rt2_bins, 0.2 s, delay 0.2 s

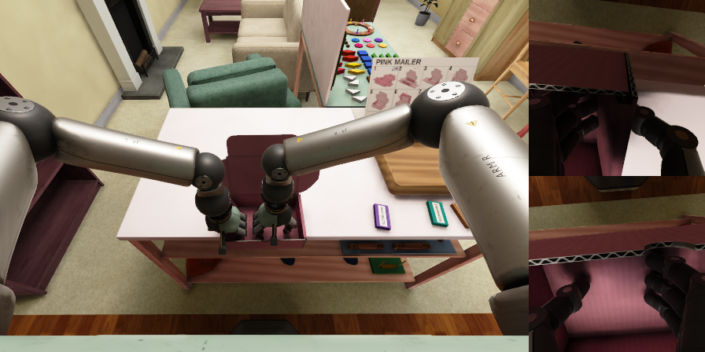R 438 -29 820, 0 1 -100, -1 100 1, 58, tips 0 -39 145, 23 38 147, 0 37 146, -23 37 147. L 436 110 827, 14 -1 -99, -3 100 -2, 23, tips 0 14 144, 23 -28 146, 0 -27 146, -23 -26 147. Base. Head 0 52. Camera 129 0 1487, 62 0 -79, 0 -100 0

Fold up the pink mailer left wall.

0 128 128 128 128 128 128 167 128 128 128 128 128 128 128 128 128 128 128 128 127 129 129 109 129 125 244 128 128 128 128 128 128 128 128 128 128 128 128 128 128 128 128 128
